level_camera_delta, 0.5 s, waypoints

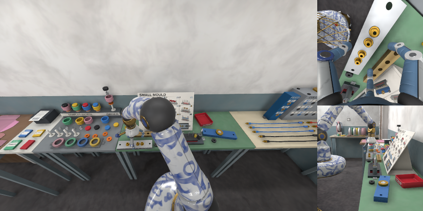R -164 653 406, 1 100 -1, -2 1 100, 95, tips 0 -56 147, 47 27 146, -48 28 147. Base. Camera 702, 0 65 76, 100 0 0

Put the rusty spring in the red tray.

R574450509500501501458t500521500i480489500m520489500
